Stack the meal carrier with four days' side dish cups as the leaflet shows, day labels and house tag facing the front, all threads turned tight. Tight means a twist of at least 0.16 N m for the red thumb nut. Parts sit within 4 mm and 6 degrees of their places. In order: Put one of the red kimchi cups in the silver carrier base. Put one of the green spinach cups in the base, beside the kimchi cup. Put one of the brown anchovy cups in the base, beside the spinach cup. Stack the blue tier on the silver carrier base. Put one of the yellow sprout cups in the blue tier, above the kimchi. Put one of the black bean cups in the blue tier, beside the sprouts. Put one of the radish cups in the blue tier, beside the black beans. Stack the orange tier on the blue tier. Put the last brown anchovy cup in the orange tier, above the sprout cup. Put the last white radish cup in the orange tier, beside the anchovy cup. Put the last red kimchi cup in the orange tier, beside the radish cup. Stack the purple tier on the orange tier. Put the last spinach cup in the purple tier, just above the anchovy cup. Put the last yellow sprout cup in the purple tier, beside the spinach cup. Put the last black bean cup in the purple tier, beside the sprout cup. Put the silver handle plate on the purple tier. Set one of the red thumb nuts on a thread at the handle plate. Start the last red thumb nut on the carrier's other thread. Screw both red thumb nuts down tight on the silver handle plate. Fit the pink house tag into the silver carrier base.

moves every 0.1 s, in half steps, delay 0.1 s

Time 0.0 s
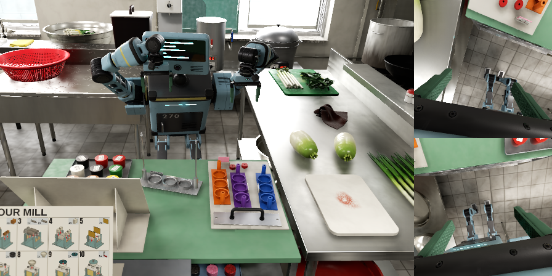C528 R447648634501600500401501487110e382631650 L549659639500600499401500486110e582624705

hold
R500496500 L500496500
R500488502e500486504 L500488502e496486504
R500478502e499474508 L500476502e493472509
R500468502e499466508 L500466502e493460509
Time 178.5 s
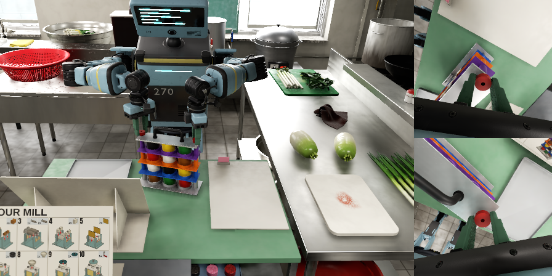C528 R439664561501600500422501438027e371617596 L493665548499600499521499402027e552609600

R500500500500608500500 L500502500500606500500e502510498
R500500500500618500500 L500502500498616500500
R500500500500618500500 L500502500498618500500
R498500500500618500500e502482504 L500502500498618500500e502510496
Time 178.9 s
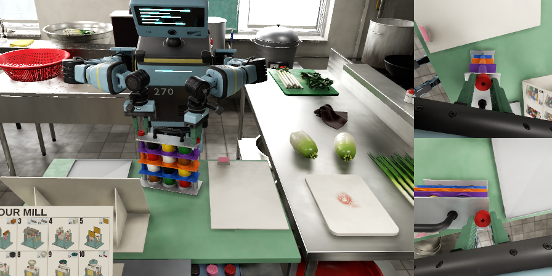C528 R440664561501600500401501511027e371615596 L493665548500600499446499416027e552611599

R498500500502618500500 L500502500500618500500
R496500500502618500500 L500502498498618500500
R496500500502618502500 L500502498498618500500e502510498
R496500500502618502500 L500502498498620500500
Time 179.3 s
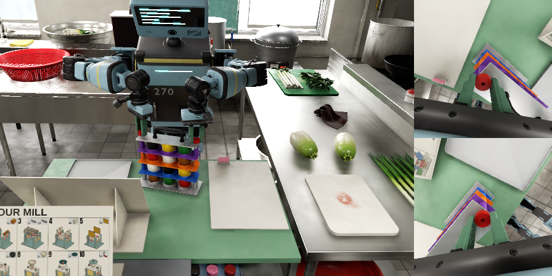C528 R440664561502600500437501577027e371612597 L493665548500600499403500477027e552614599

R496500500500620502500e502478506 L500502498498620500500
R496500502500618502500 L498502498498618500500
R496500502502618502500 L498502500498618500500e500506498
R496500502502618502500 L498502500498618500500
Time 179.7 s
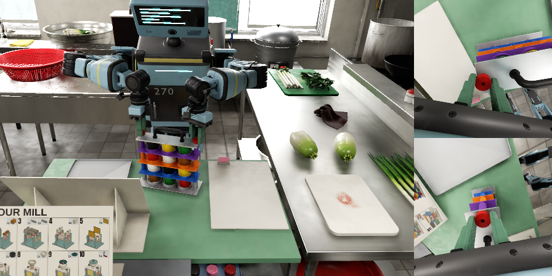C528 R440665561501600500531500595026e372608598 L494665548500600499428500570027e553616599

R496500502502618502500e504478506 L498500500498618500500
R496500504502620500500 L498500500498618500500
R496500504502618500500 L498500500498618500500e500506498
R496500504502618502500 L498500500498618500500
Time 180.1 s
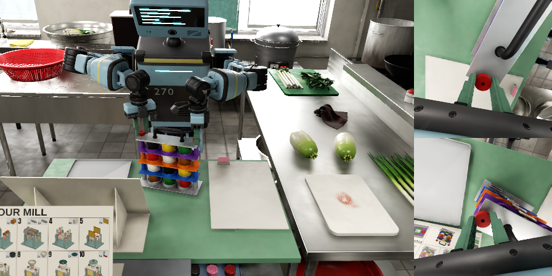C528 R440665561502600500593499536026e373605599 L494665548499600500508500600027e553618598

R496500504502618502500 L498500500498620500500e498502498
R496498504502618502500 L498500500498618500500
R496498504502618502500e508470510 L498500500498618500500
R496498504502618500500 L498500502498618500500
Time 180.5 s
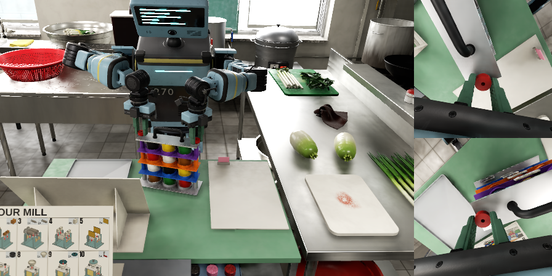C528 R440665561501600500587499451026e374601600 L494665548500600500582500557027e553619598

R496498502502618502500 L498500502498618500500e502504500
R496498502502618502500 L498500502500618500500
R496498502500614502500 L498500502500614500500
R496498502500594500500 L498500502500594500500e500502500
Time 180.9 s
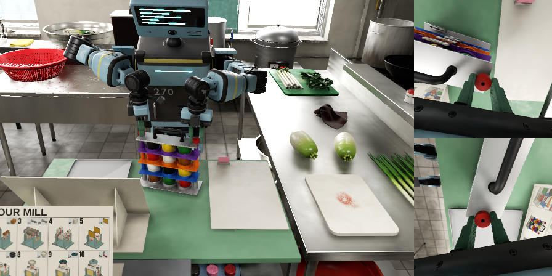C528 R440665561501600500518500402026e376595602 L493665548500600499596500473027e553620598

R496498502500568500500 L498500502500568500500
R496498500500538502500 L498500502500536500500
L498500502500512500500
hold
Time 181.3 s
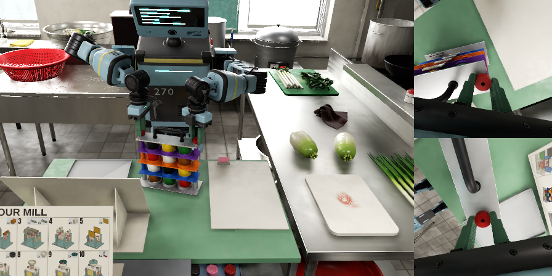C528 R440665561501600500475500403026e377592603 L493665548500600499576499436027e553621598

hold
R498500500500500500500
hold
hold
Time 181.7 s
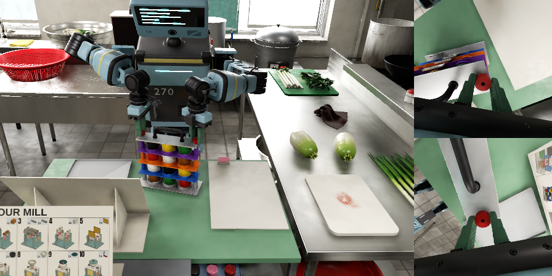C528 R440665561501600500475500403026e377592603 L493665548500600499576499435027e553621598

hold
R500500500500500500500
hold
hold
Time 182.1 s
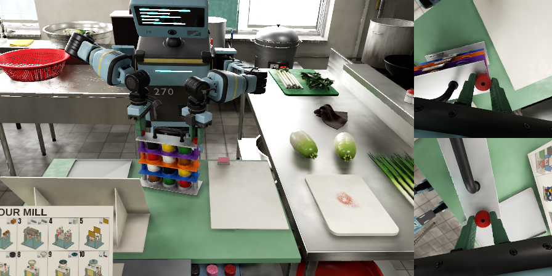C528 R440665561501600500474500403026e377592603 L493665548500600499576499435027e553621598

hold
R498500500500474500512 L498500502500476500511
R498498500500446500500 L498500502500448500500
R498498502500418500500 L498500502500418500500
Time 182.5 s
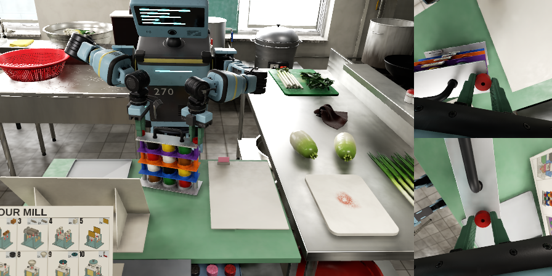C528 R440665561501600500487500401035e377593603 L493665548500600499583500445034e553621598

R500500502500396500500 L500500500500396500500e502494502
R500502500500386500500 L502500498500386500500
R500500498500386500500 L502500498500386500500
R500500500500386500500e494518494 L500500500500386500500e500492502
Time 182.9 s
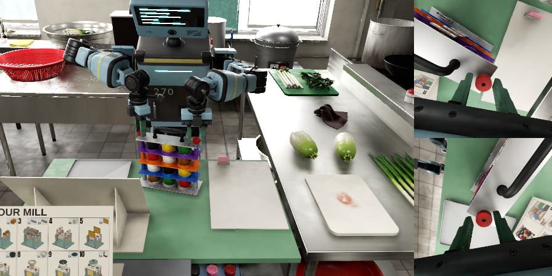C528 R439665561501600501560500420038e375598601 L493665548500600499598500518038e553620598

R500500502500384500500 L500500500500384500500
R502498502500384498500 L500498500500384502500
R500502500500386500500 L500502500502386502500e502492502
R500500498498386500500 L500500500502386500500
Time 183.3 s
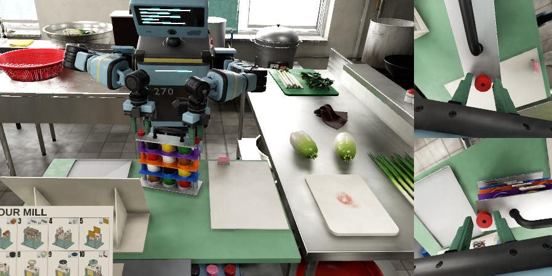C528 R439664561501600501599499483038e373602599 L493665548500600499559501581038e553620598

R500500500500384498500e496514496 L500498500500384500500
R500500500500384498500 L500500500500384500500
R500500500500384500500 L502500500502384500500e500492502
R502500500500384500500 L500500500502386500500
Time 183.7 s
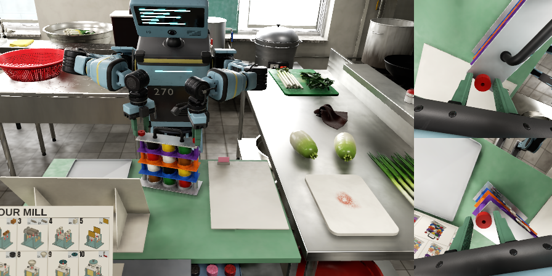C528 R439664561501600500570499572038e372606598 L493665548500600499467501594038e553618598

R502500500500384500500 L500498500500384500500
R500502500500384500500 L500500500500384500500e500490502
R500500502500384498500 L500500500500386500500
R500500500500384498500e496510498 L500500500500384500500e498488502
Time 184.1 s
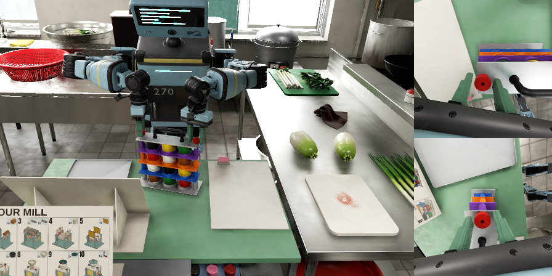C528 R439664561501600501490499599038e372610597 L493665548500600499407500536038e553616598

R500502500500386500500 L500500500502384502500
R500500500498384500500 L500498500500386502500e500488502
R500500500500388500500 L500500500500388500500
R500500500500410500500 L500500500500408500500
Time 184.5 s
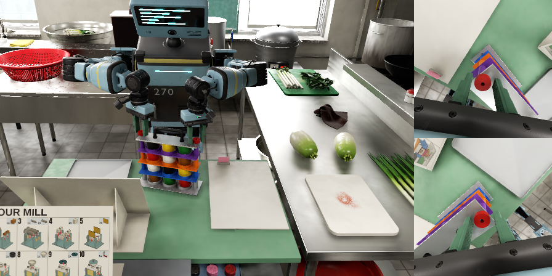C528 R439664561501600500418501557038e371613597 L493665548500600499412499453038e553614599

R502500500500438500480 L500500500500438500480
R500500500500488500500 L500500500500488500500
R500500500500538500500 L500500500500534500500e498498500
R498500500500580500500 L500500500500572500500
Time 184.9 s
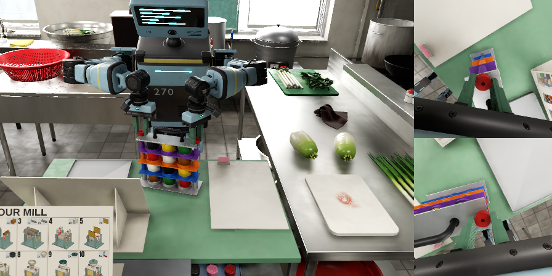C528 R440664561501600500405501531027e371615596 L493665548500600499430499429026e552613599

R498500500500604500500e500482504 L500500500500596500500
R498500500502616500500 L500500500500604500500e502508498
R496500500502620500500 L500500500500606500500
R496500502500618502500 L500500500500606500500
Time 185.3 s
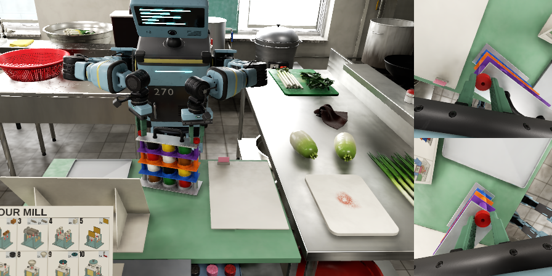C528 R440664561502600500452501588027e372612597 L493665548500600499400500490026e552614599

R496500502500618502500 L500500500500606500500e500506500
R496500502502618502500 L498500500500606500500
R496500502502618502500e502480506 L498500500498606500500
R496500502502618500500 L498500500498604500500
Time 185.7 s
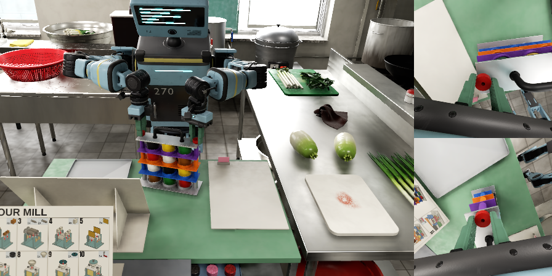C528 R440665561501600500536500593027e372609598 L493665548500600499424500564026e553616598

R496500504502618500500 L498500500500604500500e502506500
R496500504502618500500 L498500500500606500500
R496500504502618500500e506476506 L498500500498606500500
R496498504502620500500 L498500500498606500500e502504500
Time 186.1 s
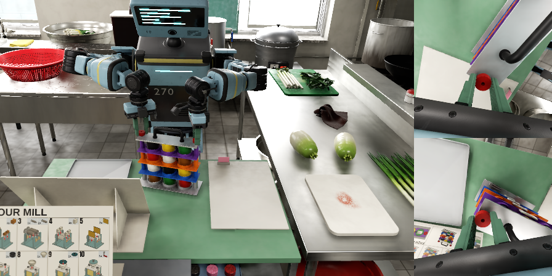C528 R440665561502600499594499533027e372606598 L494665548500600500492500600026e553618598

R496498502502616502500 L498500500498606500500
R496498500502594502500 L498500500498606500500
R496498500500568500500 L498500500498602500500e502504500
R496498500500540500500 L498500502498586502500
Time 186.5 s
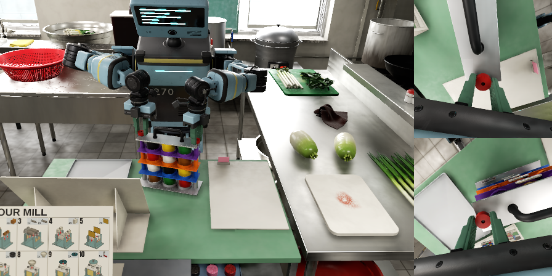C528 R440665561501600500592499461026e374601600 L494665548500600500564500577026e552619598

L498500502498562502500
L498500502500534500500
hold
hold
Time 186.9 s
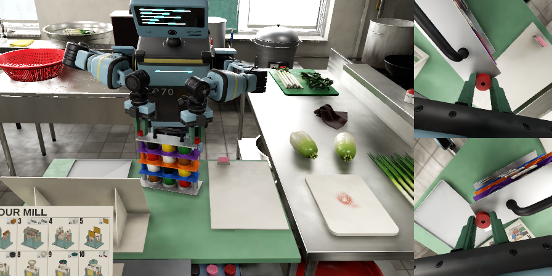C528 R440665561502600500588499452026e374601600 L494665548500600499588500548026e553620598

R498500500500500500500
hold
hold
hold
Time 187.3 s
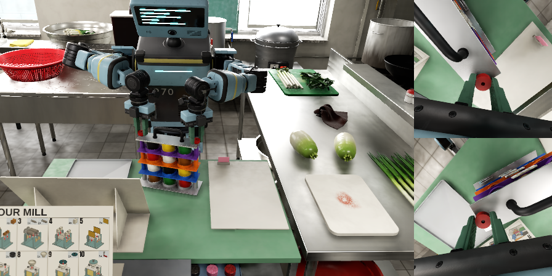C528 R440665561502600500588499452026e374601600 L494665548500600499588500547026e553620598

R498500500500500500512 L498500502500502502512
hold
L500500500500500500500
hold
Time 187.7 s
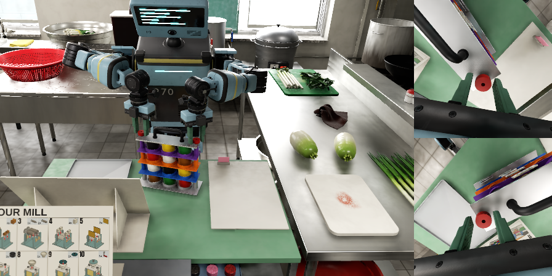C528 R440665561502600500588499452038e374601600 L493665548499600499588501547038e553620598

L500500500
R500490500500502500500 L500490500
R498478500500504502500 L500476500
R490462502 L502462502498496500500
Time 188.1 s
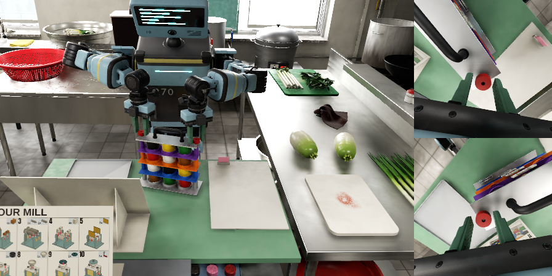C528 R440663561502600500587499451038e374600600 L493663548500600499588501547038e553620598

R482454504500500500504 L506458506498490500500
R462460508500500500500 L516464514496474500500
R442480514 L526478524494458502500
R420496519 L532492530490446502500e554490524
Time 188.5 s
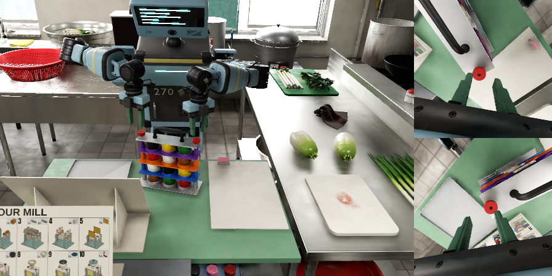C528 R433655563501600500587499450042e370597603 L496656550500600496581502559038e554616599

R408504521 L534502534490440504500e558494528
R410508521 L530510536490436506500e554500528
R420508521500500502500 L528518536488436506526e552506528
R440510514 L526530536488436506500e546508526
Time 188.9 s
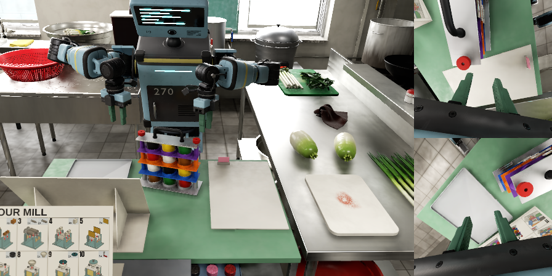C528 R415656567501600500587499450042e355599611 L503656557499599487547512588038e567615605

R462506508 L522536534490436510500
R482500504 L520538532490436512500
L522548530490436512500
L522550526488436514500
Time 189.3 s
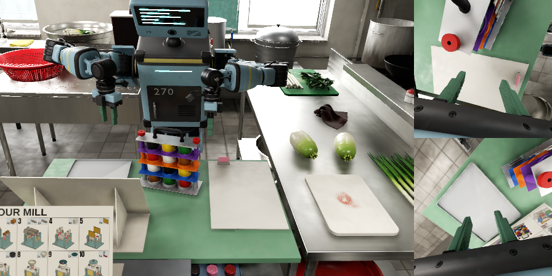C528 R407657569500600500587500450042e348601616 L508664565500598478500522598064e576618610

L522552524488438514500
L522554520488438516500
L524556516488438518500e530528524
L526556512488438520500
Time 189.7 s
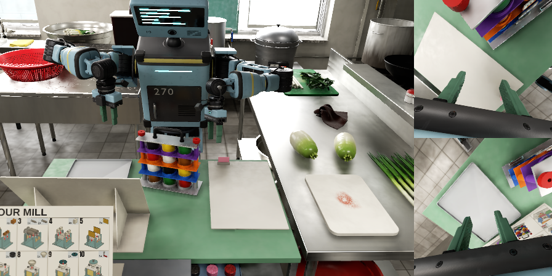C528 R407657569500600500587500450042e348601616 L513676569501595469453528584064e583625615

L526554512488440522500
R500500500 L526552514488440522500
L526550518488440524500
L526546524488440526500
